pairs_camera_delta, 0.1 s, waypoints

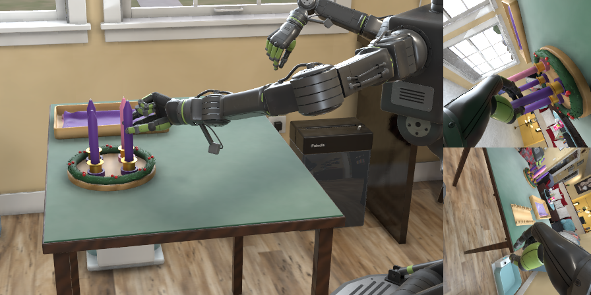R 187 -269 2320, -20 84 50, -62 28 -73, 5, tips 15 32 124, 16 61 125, 6 44 74, -10 40 66, -22 39 60. L -217 -48 1680, -93 33 -12, 26 40 -88, 15, tips 16 -32 124, 25 -62 125, 7 -62 125, -10 -43 56, -22 -42 51. Base. Camera 720, 1 -93 -38

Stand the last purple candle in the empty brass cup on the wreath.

R: position x=+0 y=+0 z=+0 grip=-1 thumb thumb_x=+1 thumb_y=+1 thumb_z=+0 index index_x=+0 index_y=+1 index_z=+0 middle middle_x=+0 middle_y=+0 middle_z=+0 ring ring_x=+0 ring_y=+0 ring_z=+0 little little_x=+0 little_y=+0 little_z=+0 | L: position x=+0 y=+10 z=+4 rotation rx=+0.0 ry=+0.3 rz=-0.6 grip=-15 thumb thumb_x=+3 thumb_y=-28 thumb_z=-12 index index_x=-3 index_y=+15 index_z=-6 middle middle_x=-1 middle_y=+13 middle_z=-6 ring ring_x=+0 ring_y=+0 ring_z=+0 little little_x=+1 little_y=+1 little_z=+1 | base forward=+0 left=+0 turn_left=+0.0
